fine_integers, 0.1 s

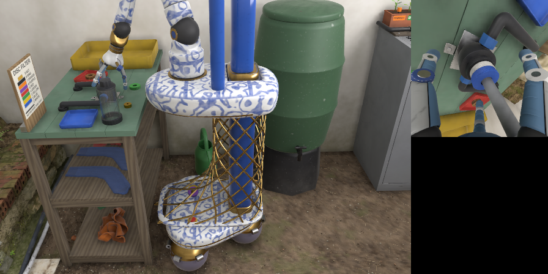R 430 -126 886, 39 -1 -92, 92 -2 39, 142, tips 0 -82 147, 71 41 147, -71 41 147. Base. Camera -33 1415 1528, 2 -85 -53, -100 0 -3
42954,-12585,88593,20200,19689,4007,14210,0,-8232,14692,7138,4113,14670,-7103,4131,14700,0,0,0

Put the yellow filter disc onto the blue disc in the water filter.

42291,-12578,90759,20362,19839,3808,14210,0,-8222,14697,7122,4118,14678,-7088,4136,14707,0,0,0
